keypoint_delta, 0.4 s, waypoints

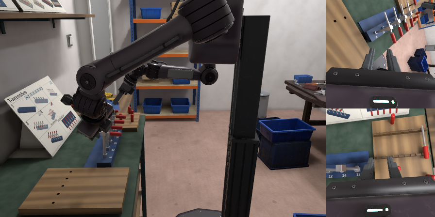R -246 412 1252, -59 81 -4, -2 4 100, 30. L -206 350 762, -10 69 71, 51 -58 64, 27. Base. Camera 568, 0 34 94, 100 1 0

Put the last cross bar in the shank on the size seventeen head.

R465558641503504508504500508 L500500500 B500500500
